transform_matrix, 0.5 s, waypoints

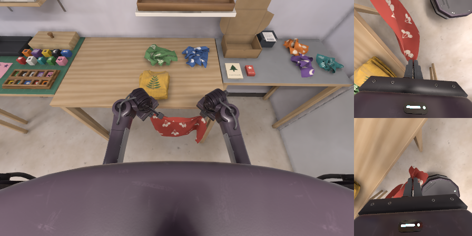R 476 -151 872, 21 0 -98, -69 -71 -15, 3. L 477 140 872, 21 0 -98, -75 65 -16, 2. Base. Head 0 62. Camera 119 -5 1512, 47 0 -88, 0 -100 0
right matrix: 0.693 -0.690 0.210 0.476 -0.706 -0.708 0.005 -0.151 0.145 -0.151 -0.978 0.872; gripper: 0.003
left matrix: -0.633 -0.746 0.207 0.477 -0.762 0.647 0.001 0.140 -0.135 -0.157 -0.978 0.872; gripper: 0.002
base: 0.000 0.000 0.000
head: 0.002 1.082

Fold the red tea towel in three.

right matrix: 0.692 -0.690 0.211 0.476 -0.707 -0.708 0.004 -0.148 0.147 -0.152 -0.977 0.872; gripper: 0.000
left matrix: -0.625 -0.754 0.204 0.477 -0.770 0.638 -0.003 0.142 -0.128 -0.159 -0.979 0.872; gripper: 0.000
base: 0.000 0.075 0.000
